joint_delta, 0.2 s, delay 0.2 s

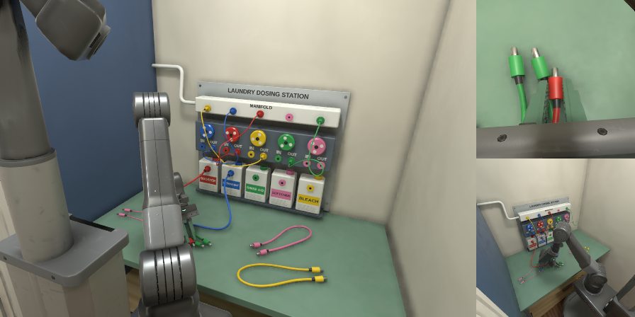R joints -39 48 97 -12 70 169, 390 132 24, -31 -51 -80, -85 53 -1, 16. Torso joints 416. Base. Camera -345 -300 663, 89 31 -35, 34 -94 4

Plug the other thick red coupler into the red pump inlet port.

R490498505506498503484 B500500500
